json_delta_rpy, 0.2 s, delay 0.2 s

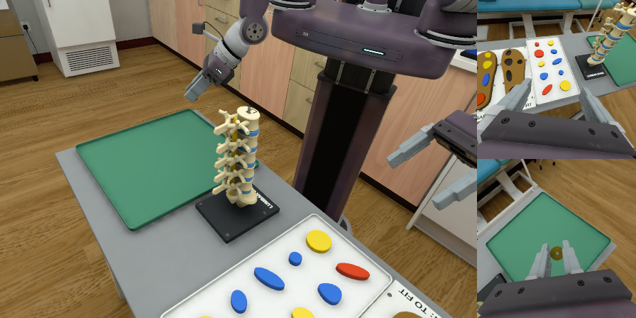R 347 -293 168, 38 -52 -76, -81 -59 0, 25. L 401 243 216, 60 -46 -66, -64 -77 -5, 94. Base. Camera 875 191 532, -66 -41 -63, -57 82 6

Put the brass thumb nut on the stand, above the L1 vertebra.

{"right": {"position": {"x": 18.5, "y": 39.8, "z": 31.2}, "rotation": {"roll": 0.1, "pitch": 0.0, "yaw": 5.8}, "grip": 0.23}}
